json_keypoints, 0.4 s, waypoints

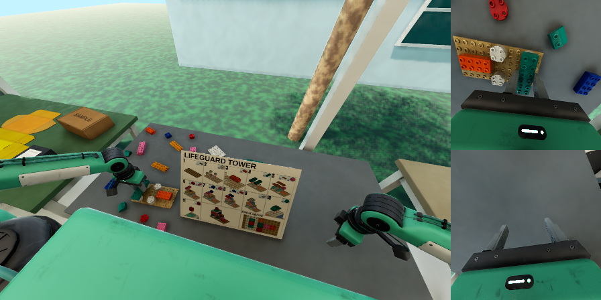R 360 -327 78, 0 -1 -100, -84 54 -1, 80. L 343 482 48, 1 0 -100, -7 100 0, 30. Base. Head 15 48. Camera 125 17 672, 65 17 -74, 26 -97 0
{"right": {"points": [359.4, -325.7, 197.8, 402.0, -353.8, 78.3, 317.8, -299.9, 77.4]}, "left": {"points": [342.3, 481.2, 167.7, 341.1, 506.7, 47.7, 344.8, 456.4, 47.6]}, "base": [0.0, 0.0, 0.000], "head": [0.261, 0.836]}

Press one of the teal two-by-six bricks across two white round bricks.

{"right": {"points": [360.4, -323.5, 198.4, 403.8, -352.6, 79.4, 319.7, -298.6, 77.5]}, "left": {"points": [342.7, 482.6, 167.4, 340.7, 516.2, 47.3, 345.8, 448.0, 47.6]}, "base": [-0.1, 0.0, 0.000], "head": [0.259, 0.836]}
